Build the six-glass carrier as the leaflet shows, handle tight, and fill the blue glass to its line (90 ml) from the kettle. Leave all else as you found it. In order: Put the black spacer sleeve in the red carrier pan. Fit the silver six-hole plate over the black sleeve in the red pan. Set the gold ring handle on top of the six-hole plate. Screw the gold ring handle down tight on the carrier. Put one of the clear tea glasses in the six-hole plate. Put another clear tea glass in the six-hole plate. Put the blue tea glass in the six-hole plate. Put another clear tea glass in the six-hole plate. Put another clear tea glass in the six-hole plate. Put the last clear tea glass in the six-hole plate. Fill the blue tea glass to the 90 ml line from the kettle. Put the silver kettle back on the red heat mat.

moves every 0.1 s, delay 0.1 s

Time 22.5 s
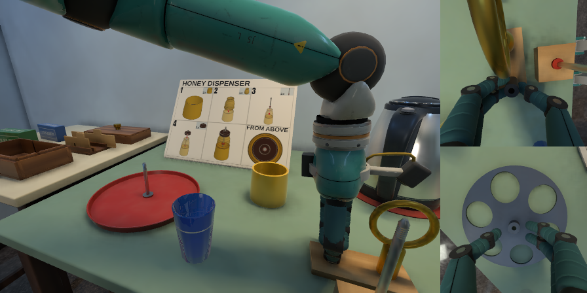C518 R659553268494600506576500565040t500471646i512528646m488528646e633469201 L538555305509599495451500413011t500514644i512486646m488487646e462474313 E520518

R500512499
R500510500
R500508500
hold
hold
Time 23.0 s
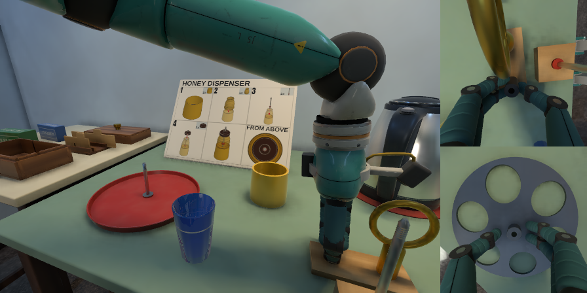C518 R659559268494600507576500565040t500471646i512528647m488527646e633472202 L538555305509599495451500413011t500514644i512486646m488487646e462474313 E520518

Rt500505500i500496500m500497501
Rt500506500i500495500m500496501
hold
Rt500506500i500495500m500495500
Rt500506500i500495500m500494500
Rt500506500i500495500
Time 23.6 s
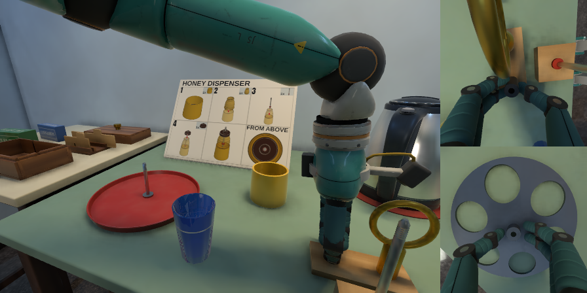C518 R660558269495600507576500565030t500477646i512523646m488525647e633472202 L538555305509599495451500413011t500514644i512486646m488487646e462474313 E520518

Rt500506500i500495500m500495500
Rt500500499i500495500m500495500
Rt500500499i500495500m500495500
Ri500495500m500495500
Ri500501500m500495500
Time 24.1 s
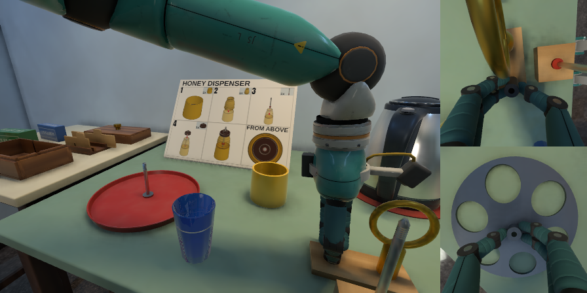C518 R660559268495600507576500565019t500480645i512515647m488518646e633472202 L538555305509599495450500413011t500514644i512486646m488487646e462474313 E520518

Ri500501500m500495500 Li500516493
Rm500495500
Rm500498500
Rt500507498i500493498m500495498
Rt500515494i500488495m500490495
Rt500520491i500484493m500485493
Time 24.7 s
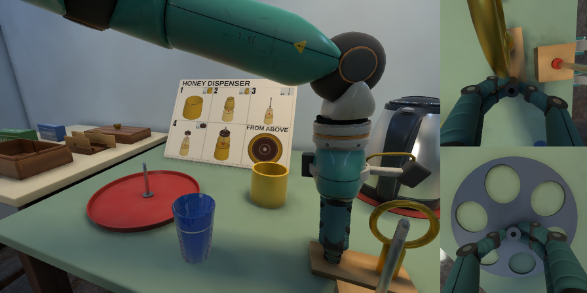C518 R660559268495600507576500565016t500481645i512515647m488514646e633472202 L538555305509599495451500413011t500514644i512486646m488487646e462474313 E520518

Ri500485494
Rm500486495
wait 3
R500493500 L500491500
R500486500 L499481501
R500480501 L493477504500498500500
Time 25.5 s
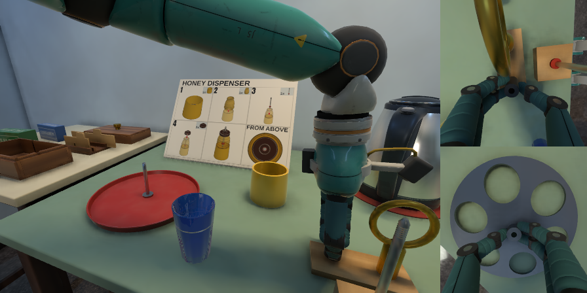C518 R659557268494600506576500565014t500483644i512514646m488513646e633472202 L538552305509599495450500413011t500514644i512486646m488487646e461473313 E520518

R500481501 L485478507500495500500
R500488501 L474476514500491500500
R500496500 L463475520500488500500
L458477523499486500500
L456478524499485500500
